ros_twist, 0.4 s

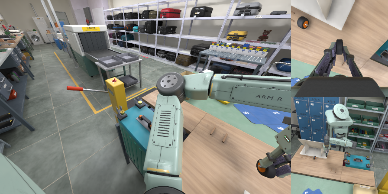R 510 -265 150, 0 -1 -100, -5 100 -1, 19. Base. Head 26 37. Camera 234 38 502, 72 35 -60, 44 -90 0

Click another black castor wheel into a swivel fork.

twist: {linear: {x: 0.081, y: 0.227, z: -0.001}, angular: {x: 0.01, y: 0.01, z: 0.43}}
gripper: {position: 0.009}
cmd_vel: {linear: {x: 0.000, y: 0.000}, angular: {z: 0.000}}
head: {pan: 0.00, tilt: 0.00}
